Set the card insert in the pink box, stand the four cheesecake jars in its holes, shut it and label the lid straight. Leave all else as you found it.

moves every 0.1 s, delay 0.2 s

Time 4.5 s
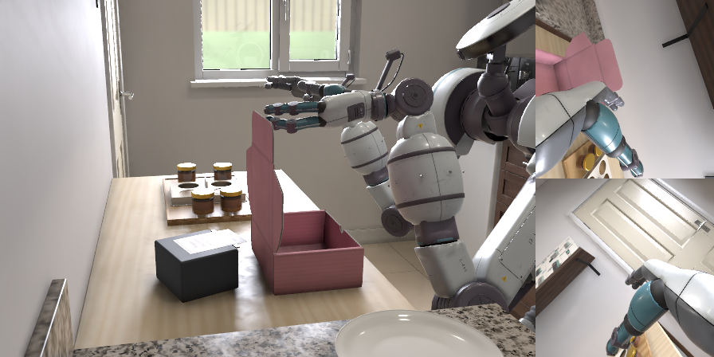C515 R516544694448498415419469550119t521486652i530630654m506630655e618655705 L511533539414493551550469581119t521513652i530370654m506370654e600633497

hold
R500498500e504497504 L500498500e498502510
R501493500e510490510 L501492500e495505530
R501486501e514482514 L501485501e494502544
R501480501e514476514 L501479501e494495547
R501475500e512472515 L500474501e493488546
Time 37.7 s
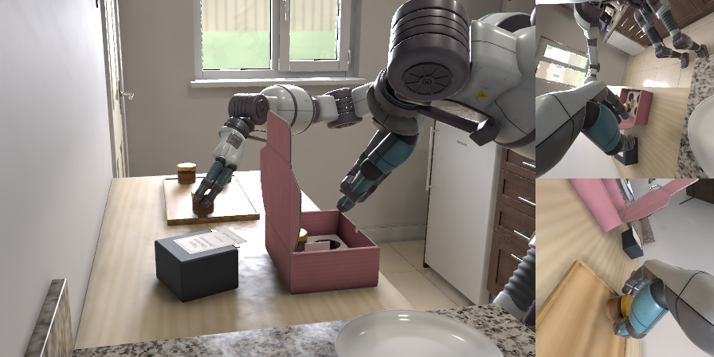C515 R462594568447584492500491400059t521518653i530598655m506598655e558558686 L529552429451585520461500408036t522470653i530414654m506413654e645535412

Rt500498500i500495500m500501500
Rt500502499i500498499m500498499
Rt501509499i500496499m500496499
Rt501515498i499494499m500495499
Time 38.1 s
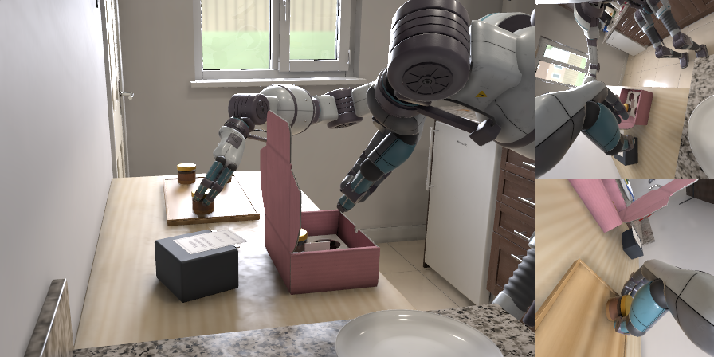C515 R462593568447584492500491400050t521522653i530591655m505594655e558558686 L530552429451585520461500408036t522470653i530414654m506413654e645535412

R500497500i499493499
R500491500t501514498i500492499m501494499
R500481500i500491499m501493499
R500471500
R503464499
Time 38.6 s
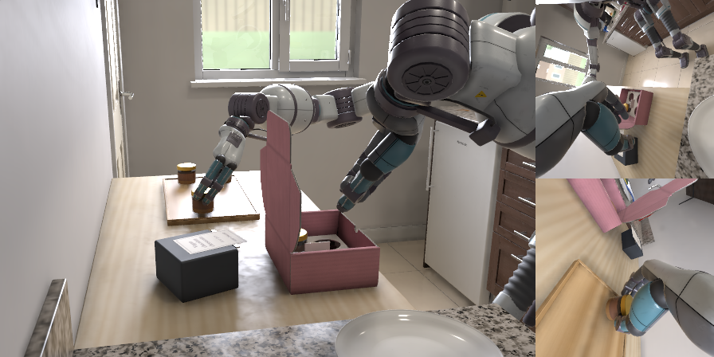C515 R462592568447584492500491400047t522524653i530590654m505593655e558557686 L529552429451585520461500408036t522470653i530414654m506413654e645535412

R508462497500499499500
R519470492500497499500
R534483486500494500500e501492506
R544494482500492500500
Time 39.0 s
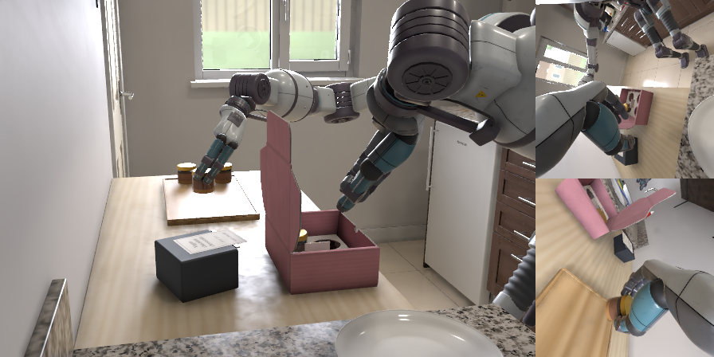C515 R464578568447584492501491400047t522524653i530590655m506593655e556553686 L529552429451585520461500408036t522470653i530414654m506413654e645535412

R548497480500491500500
R549498480500491499500
R549497480500491499500
R548497479500491499500
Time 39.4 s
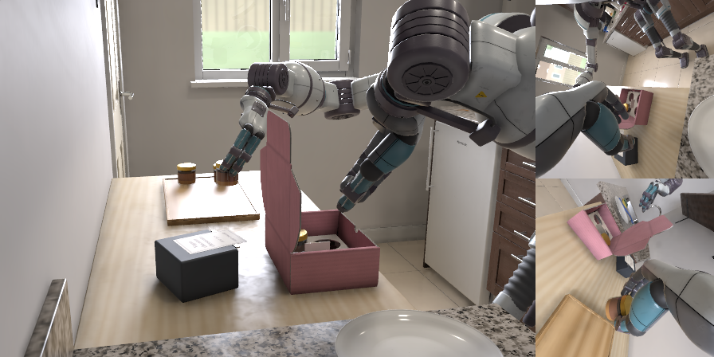C515 R480574561448584487511491401047t522524653i530590655m506593655e558551689 L529552429451585520461500408036t522470653i530414654m506413654e645535412

R546498476500491499500
R542499471500490499500e493504489
R536500464500490500500e488506480
R528499458500490500500
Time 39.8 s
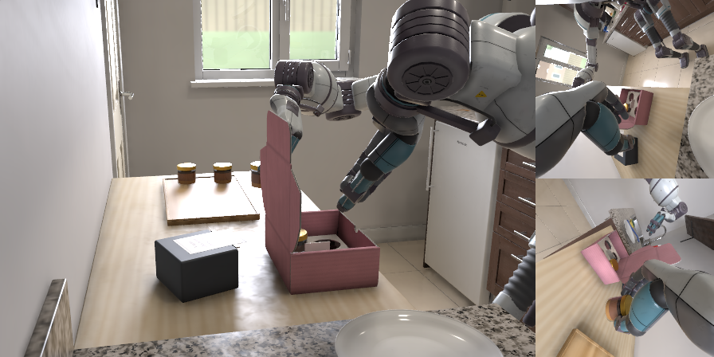C515 R501572551450584480523491403047t522524653i530590655m506593655e558553688 L530552429451585520461500408036t522470653i530414654m506413654e645535412

R519500453500490499500
R511501450500490499500
R506502448499491499500
R505502448499491500500
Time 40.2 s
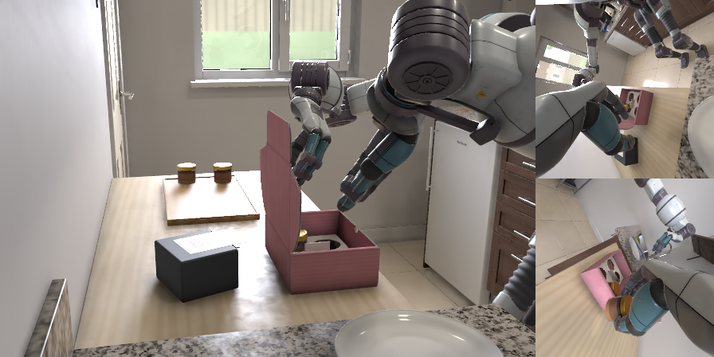C515 R513572534453584474537492408047t522524653i530590655m506593655e552556676 L530552429451585520461500408036t522470653i530414654m506413654e645535412

R504502449500491500500
R504501449500492501500e485502451
R504501448500492501500e487501451
R504501451499492500500e490501453
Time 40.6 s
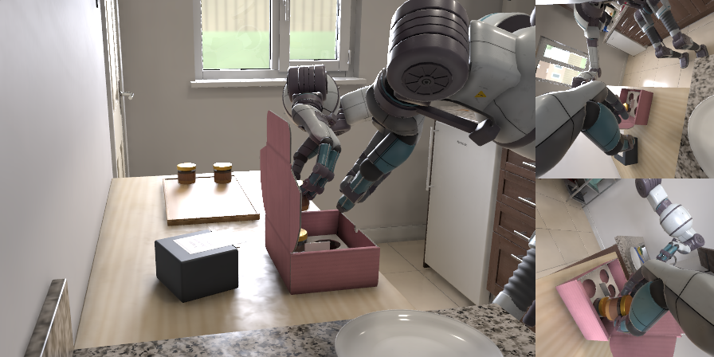C515 R516573512458585467549491413047t522524653i530590655m506593655e544561655 L529552429451585520461500408036t522470653i530414654m506413654e645535412

R504502455499492500500
R503500465499494500500
R502500477500496500500t499515497
R501500488
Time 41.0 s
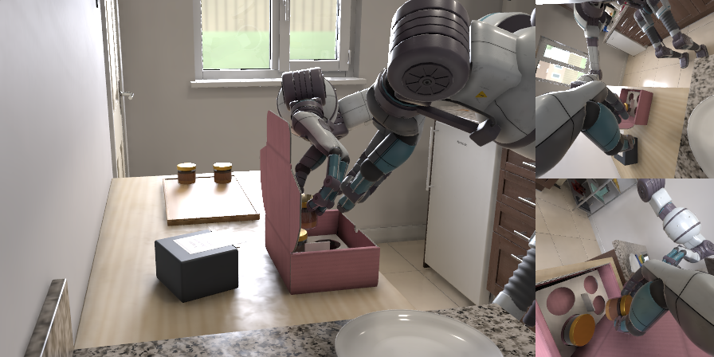C515 R517574491462585462559491420047t522524653i530590655m506593655e539561635 L529552429451585520461500408036t522470653i530414654m506413654e645535412

R501499495
R500499499
hold
hold
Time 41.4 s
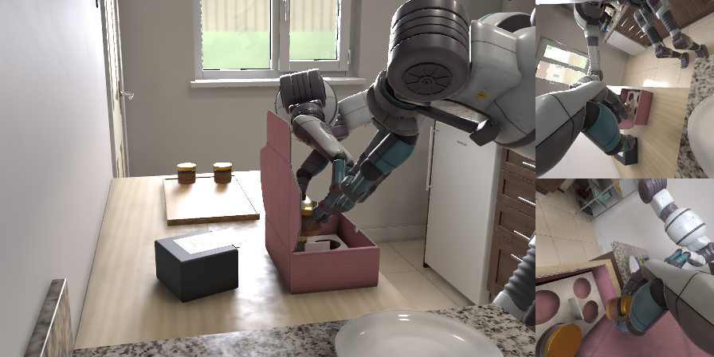C515 R518574484464585461562491422047t521524653i530590655m506593655e539561628 L529552429451585520461500408036t522470653i530414654m506413654e645535412

R500506501499499501500
R501513502
R502525503
R502531503
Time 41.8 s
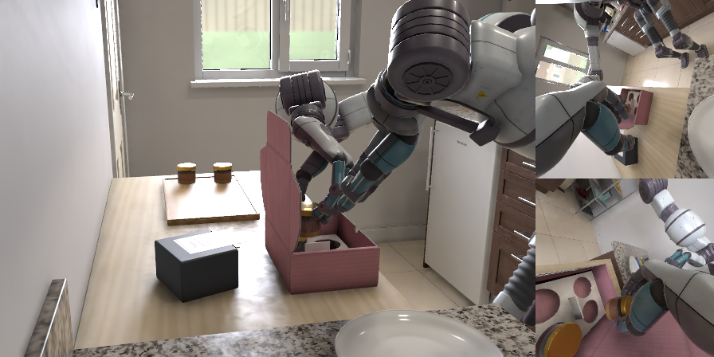C515 R518576484463584460563491423047t521524653i530590655m506593655e539562628 L530552429451585520461500408036t522470653i530414654m506413654e645535412

R501531502500499500500t501514497m500494498
R500524500
R500519499
R501516500
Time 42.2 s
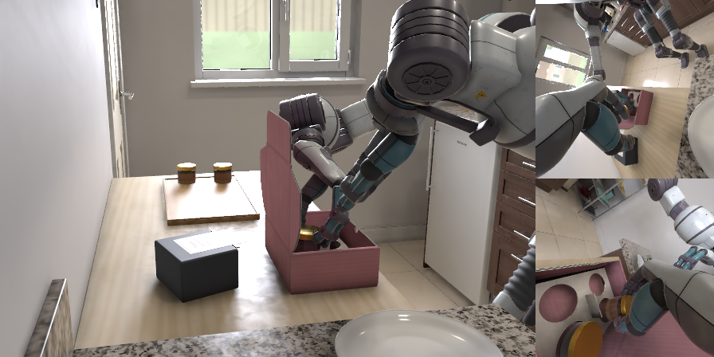C515 R519587485464584460563491423047t521524653i530590655m506593655e542568630 L529552429451585520461500408036t522470653i530414654m506413654e645535412

R500513500e502503503
R500509500
R500505500
R501503500
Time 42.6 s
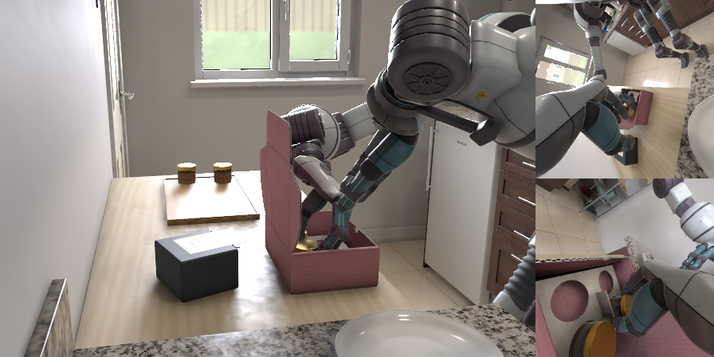C515 R519594485464584460564491423047t521524653i530589655m506593655e543571631 L529552429451585520461500408036t522470653i530414654m506413654e645535412

R500501500
hold
hold
Rt501507499i500496499m500497499
R500498500t500499500i500499500m500499500
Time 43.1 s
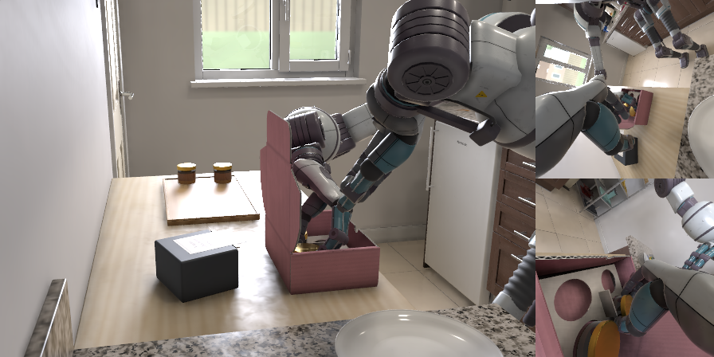C515 R519596485464584460564491423047t521524653i530589655m506593655e544571631 L529552429451585520461500408036t522470653i530414654m506413654e645535412

Ri500501500m500501500
R500497500i500501500
R501492500t500501500i500502500m500502500
R501485500t500499500m500502500
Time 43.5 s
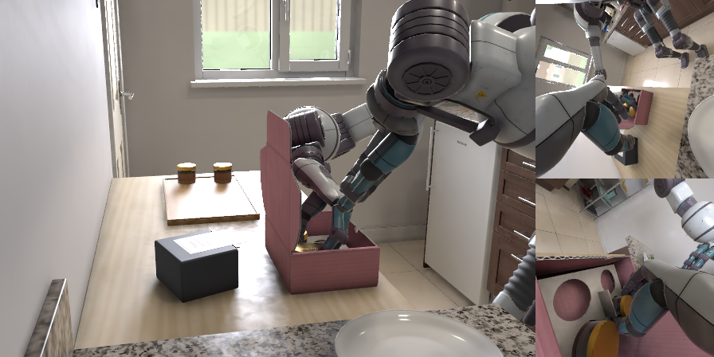C515 R518595485464584460564491423050t521521653i530590655m505593655e544571631 L529552429451585520461500408036t522470653i530414654m506413654e645535412

R500475500i500502500m500503500
R499467502m500501500
R498466510500502499500i500503500
R497470522500503498500m500499500
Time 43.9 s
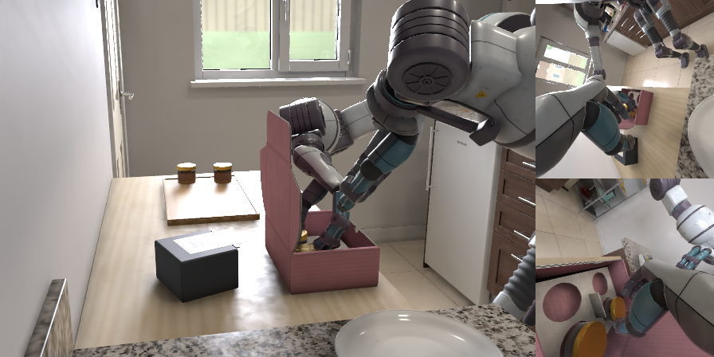C515 R519587485464584460564491423053t521521653i530593655m505596655e542569631 L529552429451585520461500408036t522470653i530414654m506413654e645535412

R494479538500504497500
R491488550501505495500e504491545
R490494555501506494500e508492550
R489493555500506495500e511493550
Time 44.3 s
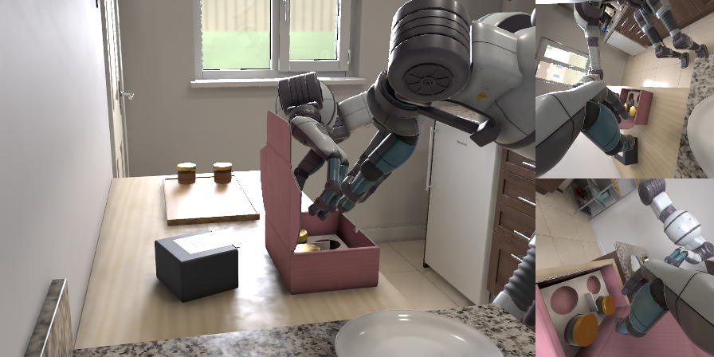C515 R517576496464585462559489420054t521521653i530595655m506595655e541563638 L530552429451585520461500408036t522470653i530414654m506413654e645535412

R490494555500506495500e513494549
R489495555501506495500e514492546
R488496555501506494500e516491545
R485496554500507494500e518489544
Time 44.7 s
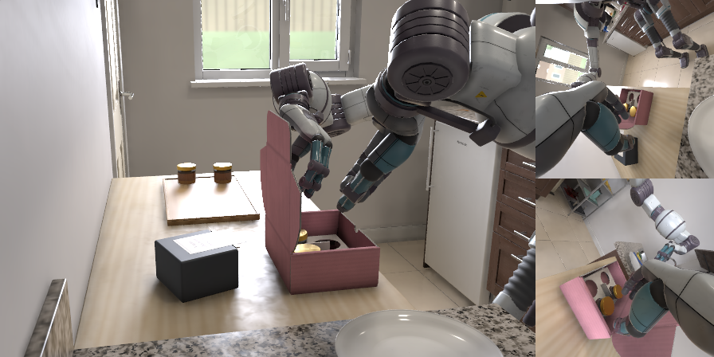C515 R513573520467588465551485415054t521521653i530595655m506595655e545560659 L530552429451585520461500408036t522470653i530414654m506413654e645535412

R483499554500507494500
R481499553501506495500
R480501553501506495500
R478501552501506495500
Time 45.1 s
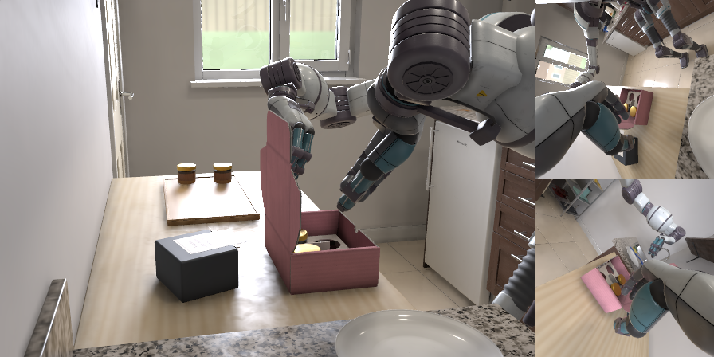C515 R508572540470590467542482411054t521521653i530595655m506595655e553556678 L530552429451585520461500408036t522470653i530414654m506413654e645535412

R478502551501506494500e517487530
R478501551500507495500e517485528
R477501552500507495500e517486526
R478501552501506495500
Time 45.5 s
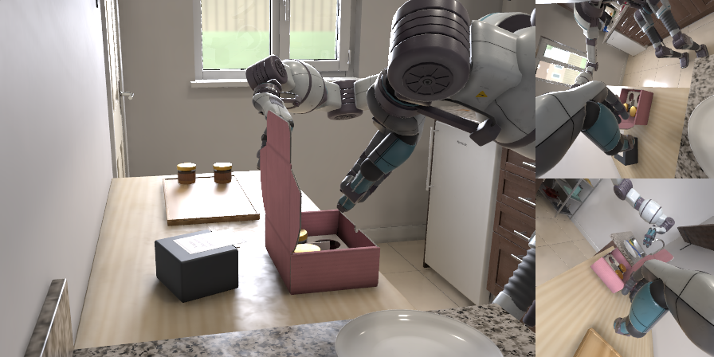C515 R498572565475592471532479408054t521521653i530595655m506595655e560552692 L530552429451585520461500408036t522470653i530414654m506413654e645535412

R478502551501506495500
R478501551501506495500
R478501551501507495500
R478501552501507495500e512488515
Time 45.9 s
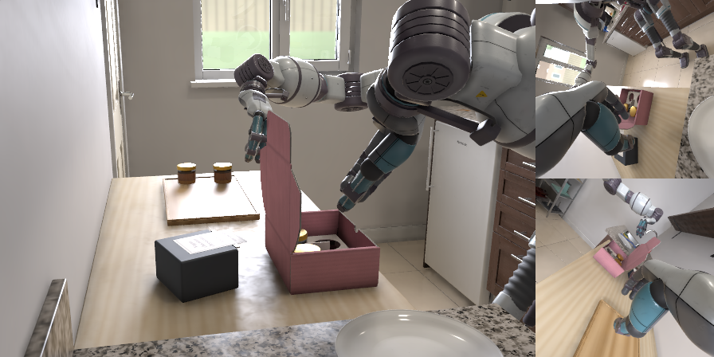C515 R489573587479594473521477405054t521521653i530595655m506595655e568547702 L530552429451585520461500408036t522470653i530414654m506413654e645535412

R477502552501506495500e509487512
R477501552501506495500
R478501551500506495500
R478502551501507495500
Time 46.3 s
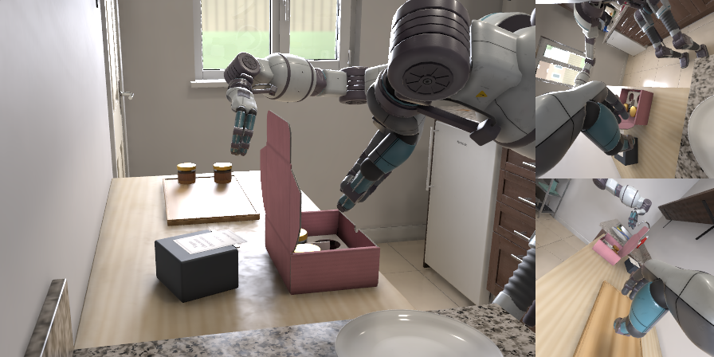C515 R479573609484595475511477403054t521521653i530595655m506595655e573542708 L530552429451585520461500408036t522470653i530414654m506413654e645535412

R479502548501506496500
R482502543501505496500
R487501531501504497500e500495501
R492500518501503498500
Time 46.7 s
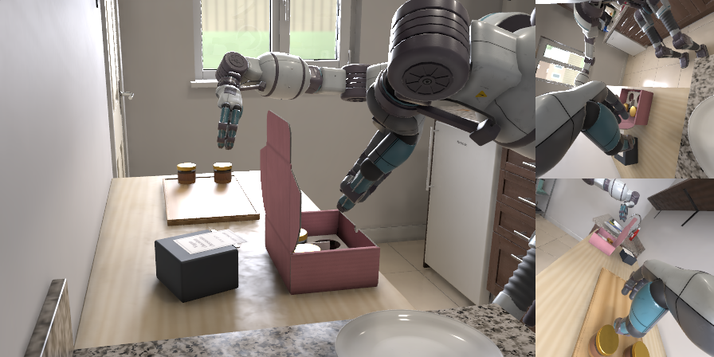C515 R471574630488596476501476403054t521521653i530595655m506595655e574540710 L530552429451585520461500408036t522470653i530414654m506413654e645535412

R496500508
hold
R499500500
R500500500
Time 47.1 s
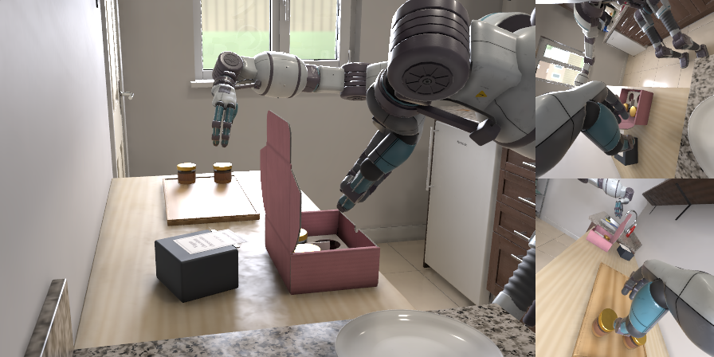C515 R468574638490597477497476403054t521521653i530595655m506595655e574539710 L530552429451585520461500408036t522470653i530414654m506413654e645535412

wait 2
R500506500t500498500i500502500m500502500
R501513500t500495500i500505500m500505500
R501524500
R501531500
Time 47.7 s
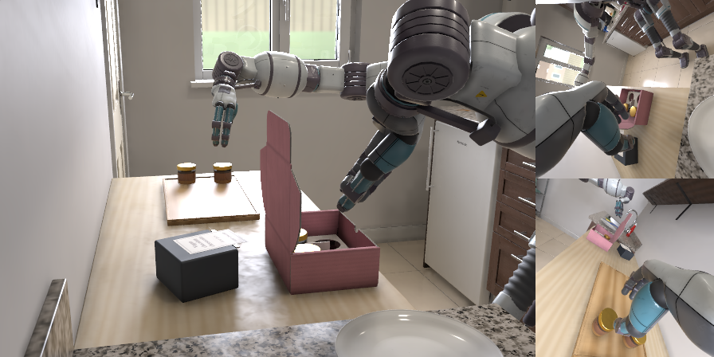C515 R468574638490597477497477403054t521520653i530596655m506595655e574539710 L530552429451585520461500408036t522470653i530414654m506413654e645535412

R501532500
R501526500
R500519500
R500513500
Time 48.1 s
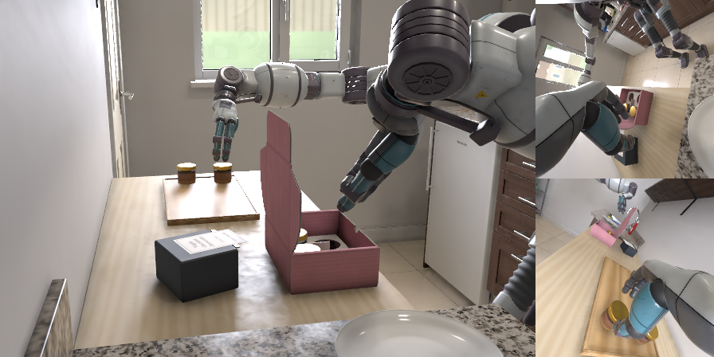C515 R468586638490597477497477403063t521516653i530600655m505600655e575543710 L529552429451585520461500408036t522470653i530414654m506413654e645535412

R500507500
R500503500
hold
hold
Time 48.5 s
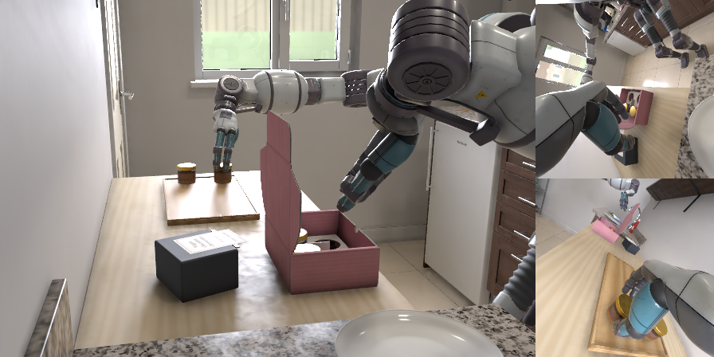C515 R468592638490597477497477403063t521516653i530600655m505600655e576545710 L529552429451585520461500408036t522470653i530414654m506413654e645535412

Rt500503501i500498500m500498500
Rt500507501i500495500m500494500
Rt500510500i500491500m500491500
Rt500505500i500495500m500495500
Rt500499500i500495500m501500500
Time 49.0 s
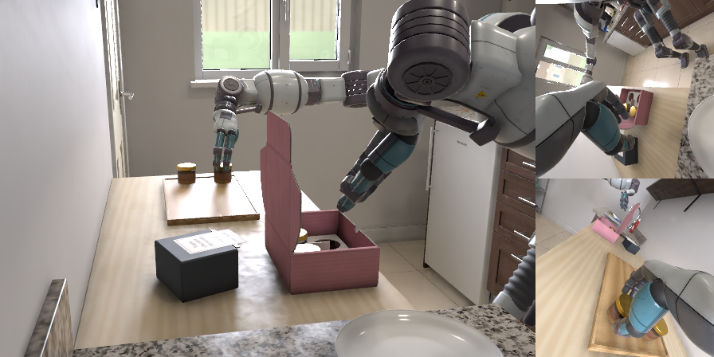C515 R468592638490597477497477403058t521519654i530598655m505597655e576545710 L529552429451585520461500408036t522470653i530414654m506413654e645535412

Rt500503499i499498499m500498499
Rt500509498i499495499m500496499
Rt501515498i500493499m500495499
Rt501515498i500492499m500495499
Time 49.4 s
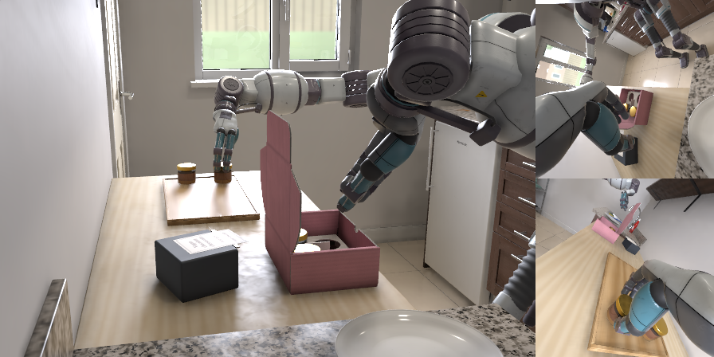C515 R468592638490597477497477403051t521521654i530592655m506594655e576545710 L530552429451585520461500408036t522470653i530414654m506413654e645535412

R500494500i500491499m500494499e499494501
R500486500
R500474500
R501466499
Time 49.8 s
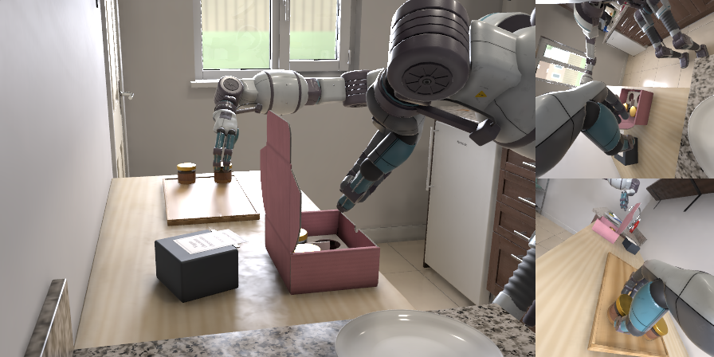C515 R468592638490597477497477403048t522523653i530591655m505593654e575544710 L529552429451585520461500408036t522470653i530414654m506413654e645535412

R503462493
R507466484
R513480470500499499500
R519492458e499498500
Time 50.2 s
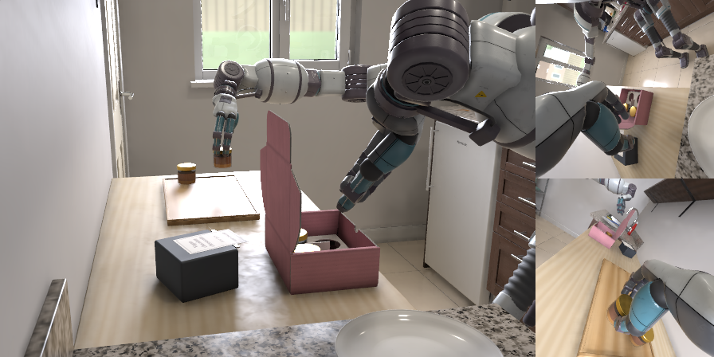C515 R469579637490597477497477403048t522523653i530591655m505593655e575540711 L529552429451585520461500408036t522470653i530414654m506413654e645535412

R522500451e498500499
R522500450e498503498
R522499450e496505495
R522499451499499500500e494506493
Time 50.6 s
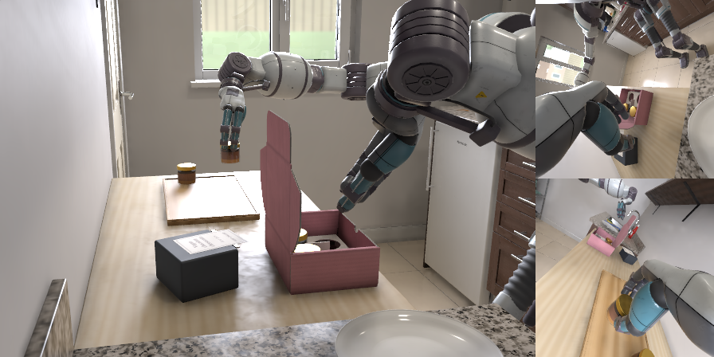C515 R475574624491597478497477403048t522523653i530591655m505593655e575539711 L529552429451585520461500408036t522470653i530414654m506413654e645535412

R522499451
R522500451
R522500451
R521499451
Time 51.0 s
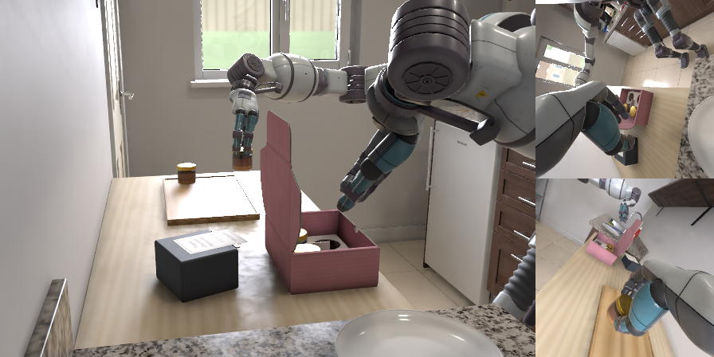C515 R484574603491597477498477403048t522523653i530591655m505593655e572542708 L530552429451585520461500408036t522470653i530414654m506413654e645535412

R522499451500499500500e485507483
R522499451
R522500451
R522500451499499500500
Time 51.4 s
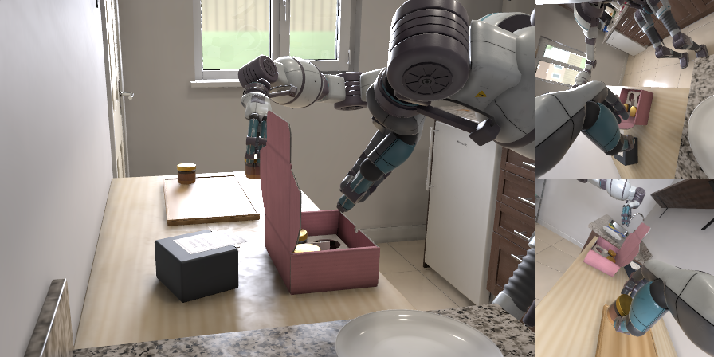C515 R494574579491597478498477403048t522523653i530591655m505593655e566546701 L529552429451585520461500408036t522470653i530414654m506413654e645535412

R521499451
R521499451e483509474
R522499451e482508471
R522499451499499501500e483509469
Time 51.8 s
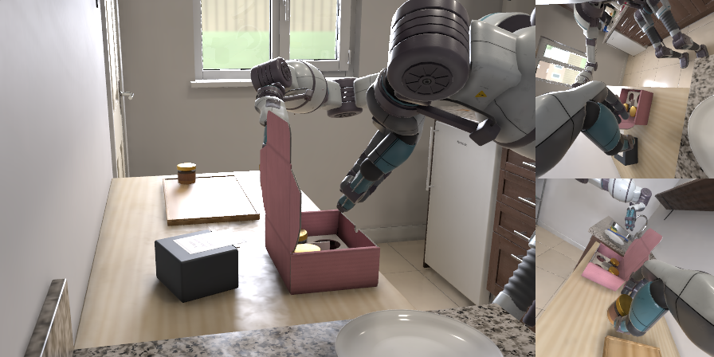C515 R503574558492597478499477403048t522523653i530591655m505593655e559551691 L529552429451585520461500408036t522470653i530414654m506413654e645535412

R523500451e483510467
R522499452
R522499452500499500500
R521499451
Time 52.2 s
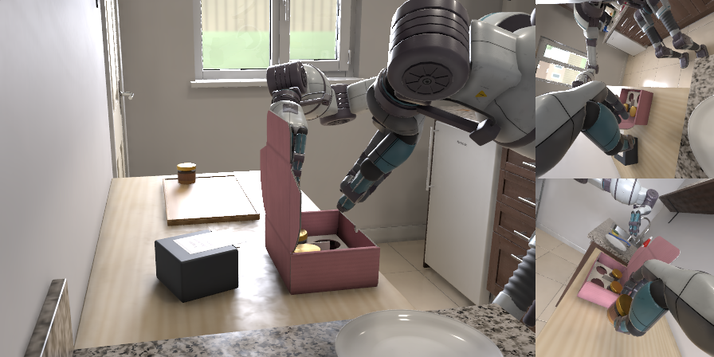C515 R512574537491597477500477403048t522523653i530591655m505593655e552555677 L529552429451585520461500408036t522470653i530414654m506413654e645535412

R522499451
R522500451e487506458
R522499451e488505457
R522499452499499500500e490505456
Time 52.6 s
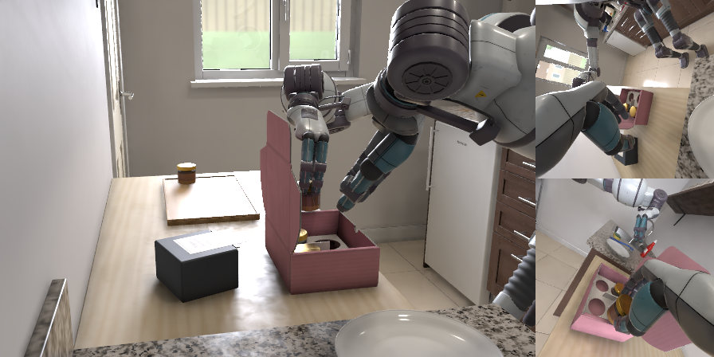C515 R520574519492597477501477403048t522523653i530591655m505593655e545559660 L529552429451585520461500408036t522470653i530414654m506413654e645535412

R521500455t500515498
R517499460
R513499472
R508499483
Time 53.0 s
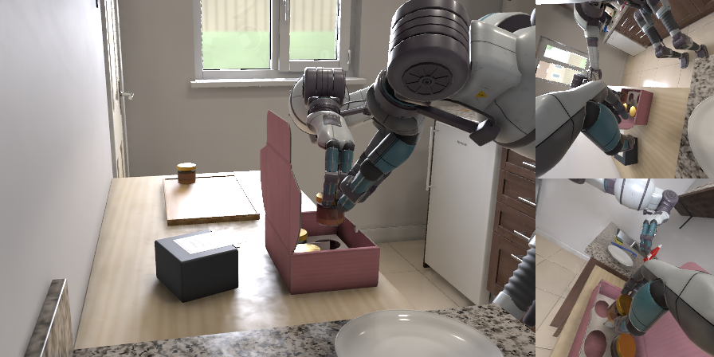C515 R530574498492597477502477403048t522523653i530591655m505593655e540561641 L529552429451585520461500408036t522470653i530414654m506413654e645535412

R503500493
R502500497
hold
hold
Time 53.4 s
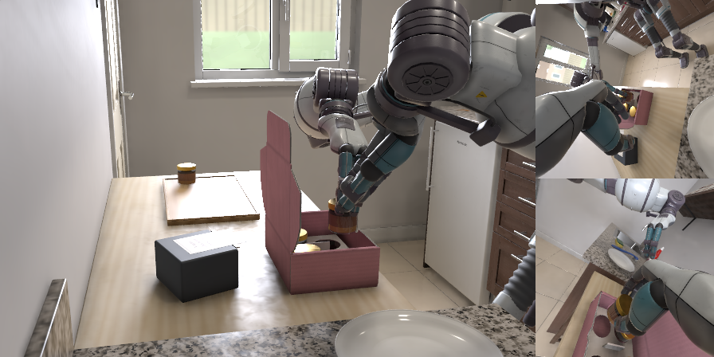C515 R535573487492597477502477403048t521523654i530591655m505593655e540562633 L530552429451585520461500408036t522470653i530414654m506413654e645535412

hold
R500506500500500501500
R500513500
R501524500
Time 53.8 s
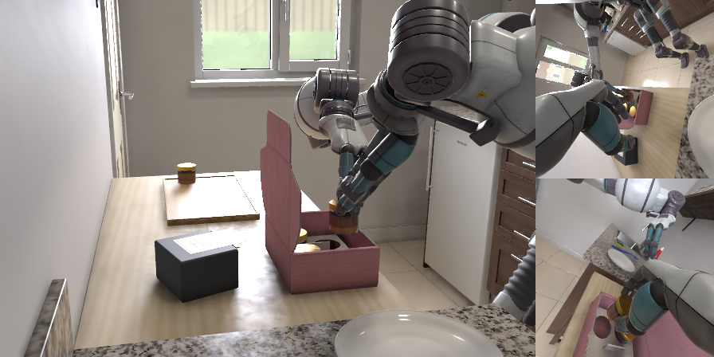C515 R535574487492597477502477403048t521523654i530591655m505593655e540562632 L529552429451585520461500408036t522470653i530414654m506413654e645535412

R500530500
R500531501
R500524500e504508504
R501519500
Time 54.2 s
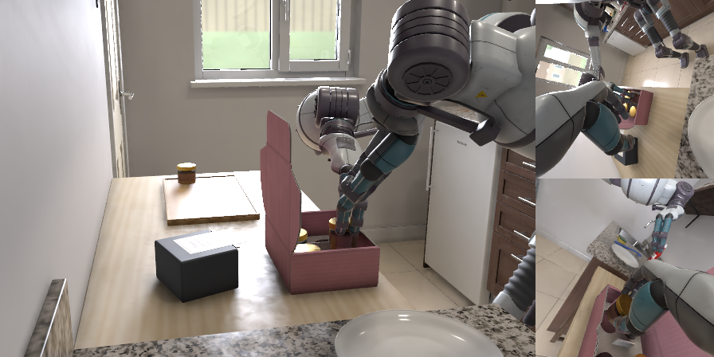C515 R535584487492597477502477403048t521523654i530591655m505593655e542567634 L529552429451585520461500408036t522470653i530414654m506413654e645535412

R500515500
R500513500
R500510500
R500507500
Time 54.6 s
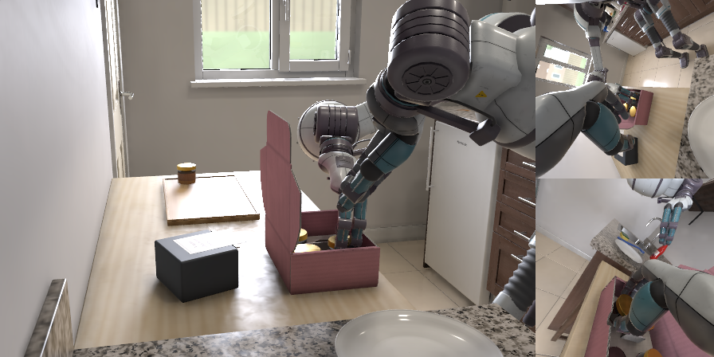C515 R535592487491597477502477403048t521523654i530591655m505593655e544570635 L529552429451585520461500408036t522470653i530414654m506413654e645535412

hold
hold
R500501500
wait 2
R500500500t500507499i500496499m500497499
Rt501500500i500499500m500499500
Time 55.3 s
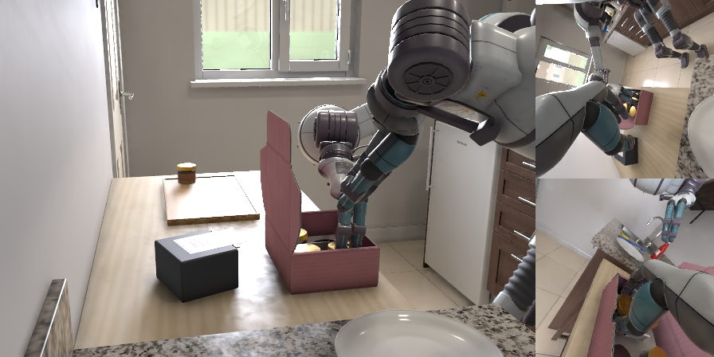C515 R535595487491597477502477403048t521523653i530591655m505593655e544572635 L530552429451585520461500408036t522470653i530414654m506413654e645535412

R500499500t500499500i500501500m500501500
R500497500
R500492500t500499500i500501500m500501500
R500485500i500501500m500502500
R500475500t500498500i500502500m500502500
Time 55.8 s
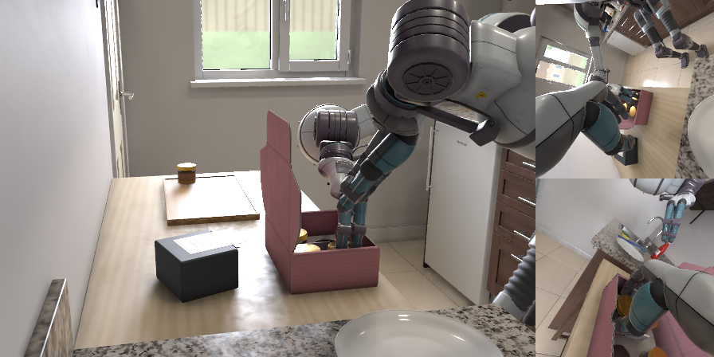C515 R535594487491597477502477403051t521521654i530593655m505594655e544571635 L529552429451585520461500408036t522470653i530414654m506413654e645535412

R500468502m500501500
R496467512501500501500t500499500
R490473525502500502500
R483482539502501502500t500501500m501499500
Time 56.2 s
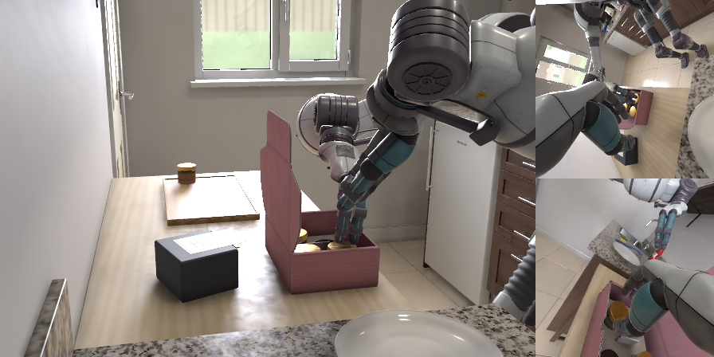C515 R535585487491597476502477403054t521520654i530594655m505596655e542567634 L529552429451585520461500408036t522470653i530414654m506413654e645535412

R480491548502501502500e503485543
R479495551502501502500e506485547
R479495551502501503500
R479496551503501503500
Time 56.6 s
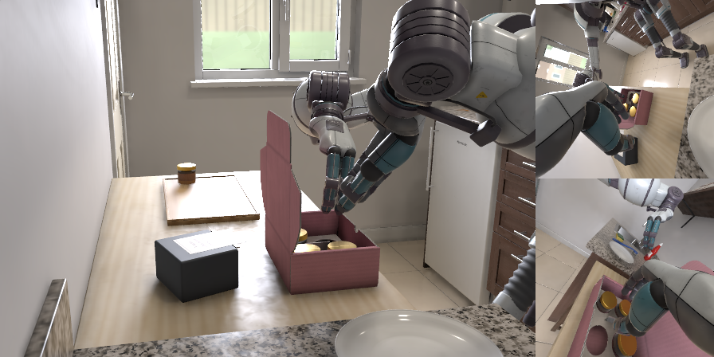C515 R529576502488597479502479402054t521520654i530595655m506595655e542561647 L530552429451585520461500408036t522470653i530414654m506413654e645535412

R479496551503501502500
R479496551503501502500
R479495551503501503500
R479495551503501503500e516482539
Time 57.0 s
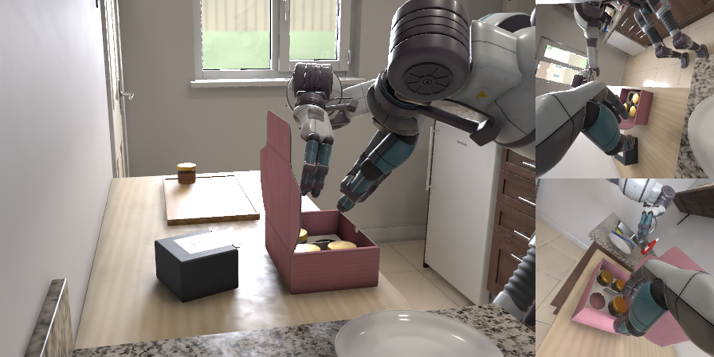C515 R520574524483597482501482402053t521521654i530595655m506595655e546556666 L530552429451585520461500408036t522470653i530414654m506413654e645535412

R478496551503501502500e517481538
R477496550503501502500
R475498549503501503500
R472498548503501503500
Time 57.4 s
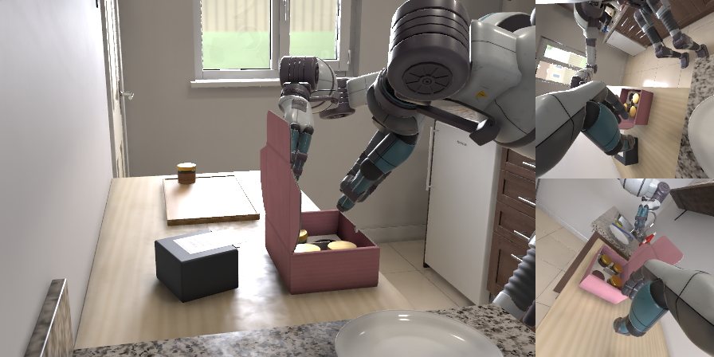C515 R512572543479597485501485401053t521521654i530595655m506595655e553549683 L529552429451585520461500408036t522470653i530414654m506413654e645535412

R470499546503501502500
R468500544503501503500
R465501543503502503500e511488517
R464502543503502503500
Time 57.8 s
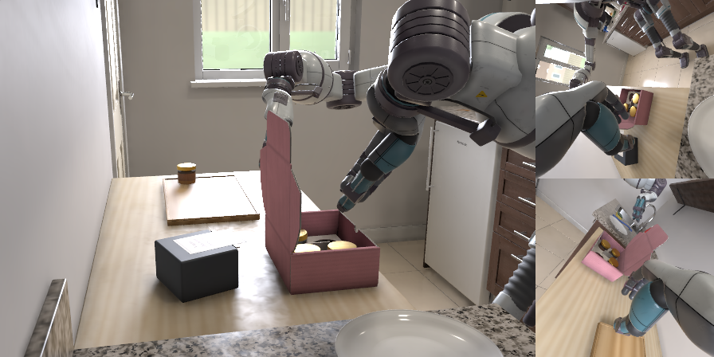C515 R499571567475596490500489401053t521521654i530595655m506595655e561544695 L530552429451585520461500408036t522470653i530414654m506413654e645535412

R464501542503501503500
R465501542503501503500
R465502542503501503500
R464502543503501503500
